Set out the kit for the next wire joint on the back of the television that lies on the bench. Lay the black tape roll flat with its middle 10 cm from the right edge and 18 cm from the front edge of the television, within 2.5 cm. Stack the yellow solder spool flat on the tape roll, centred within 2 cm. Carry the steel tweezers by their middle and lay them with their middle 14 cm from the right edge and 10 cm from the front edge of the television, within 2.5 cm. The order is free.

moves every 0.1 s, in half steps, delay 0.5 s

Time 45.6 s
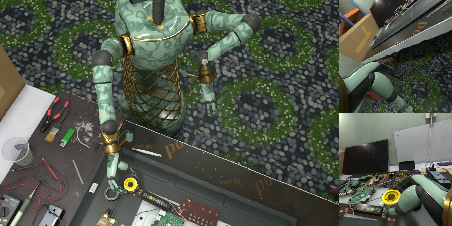C565 R478782318566558453444498417038t513514604i518564605m503564605e455735408 L551807407500600500461500592080t513510603i518411604m503411605e586742458

R501518504t502517497i499490499m500493498
R501510504
hold
hold
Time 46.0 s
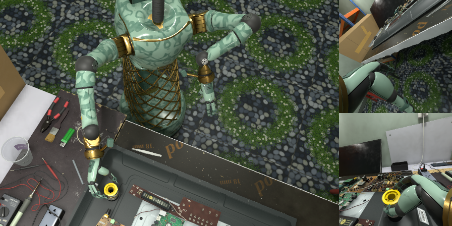C565 R464787315565558451442497419038t513514604i518564605m503564605e443741406 L550807407500600500461500592080t513510603i518411604m503411605e586742458

hold
Rt500509499i500495499m500496499
Rt499500500i500501500m500500501
Rt500498500i500502500m500502500
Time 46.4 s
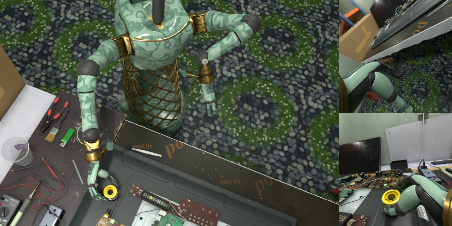C565 R463791315565558451442497419038t513513604i518564605m503564605e444742404 L551807407500600500461500592080t513510603i518411604m503411605e586742458

Rt500497500i500503500m500503500
Rt500497500i500504500m500504500
Rt500493500i500507500m500508500
Rt500492500i500508500m500509500
Rt500494500
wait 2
